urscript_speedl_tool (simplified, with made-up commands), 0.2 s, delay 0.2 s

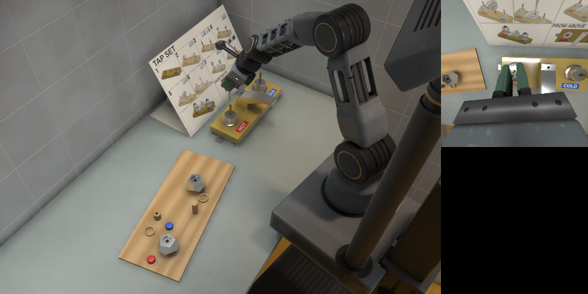R 24 903 1053, -47 86 19, 38 1 92, 12. Base. Camera 1938, 0 76 65, 100 0 0

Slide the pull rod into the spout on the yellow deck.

speedl(in_tool([-0.043, 0.134, 0.074, -0.15, 0.02, 0.26]), a=5)
rq_move(255)
set_base([0.000, 0.000, 0.00])
